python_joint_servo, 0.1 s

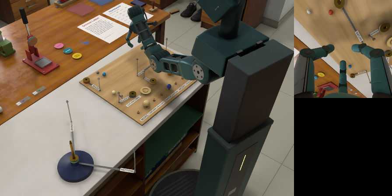R joints 2 55 75 -28 -97 -143, 663 -66 158, 6 1 -100, -65 76 -3, 49, tips 0 -33 152, 28 16 153, -28 16 153. Torso joints 555. Base. Camera -575 757 1167, 59 -42 -69, -57 -82 2
arm.servo_j([0.028, 0.967, 1.304, -0.488, -1.686, -2.500])
arm.gripper.move(0.049)
arm.move_thumb(0.000, -0.033, 0.152)
arm.move_index(0.028, 0.016, 0.153)
arm.move_middle(-0.028, 0.016, 0.153)
torso.move(0.555)
base.move(0.000, 0.000, 0.000)

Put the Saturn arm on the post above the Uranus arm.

arm.servo_j([0.110, 0.958, 1.234, -0.499, -1.641, -2.468])
arm.move_index(0.029, 0.017, 0.152)
arm.move_middle(-0.028, 0.017, 0.153)
